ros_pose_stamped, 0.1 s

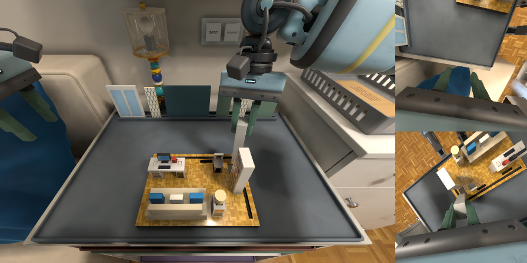R 461 -101 164, -27 2 -96, 35 93 -8, 21. L 435 321 196, 1 -1 -100, -100 5 -1, 45. Base. Head 0 45. Camera 223 0 391, 71 0 -71, 0 -100 0
right_pose: {position: {x: 0.4605, y: -0.1013, z: 0.1642}, orientation: {x: -0.182, y: -0.974, z: 0.015, w: 0.137}}
right_gripper: {position: 0.0215}
left_pose: {position: {x: 0.4353, y: 0.3206, z: 0.1961}, orientation: {x: -0.688, y: 0.726, z: -0.005, w: 0.001}}
left_gripper: {position: 0.0451}
base: {forward: 0.0000, left: 0.0000, turn_left: 0.000}
head: {pan: 0.000, tilt: 0.787}

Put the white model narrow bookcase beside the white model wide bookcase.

right_pose: {position: {x: 0.4415, y: -0.0912, z: 0.1642}, orientation: {x: -0.032, y: -0.989, z: 0.041, w: 0.137}}
right_gripper: {position: 0.0166}
left_pose: {position: {x: 0.4351, y: 0.3208, z: 0.1965}, orientation: {x: -0.688, y: 0.726, z: -0.006, w: 0.002}}
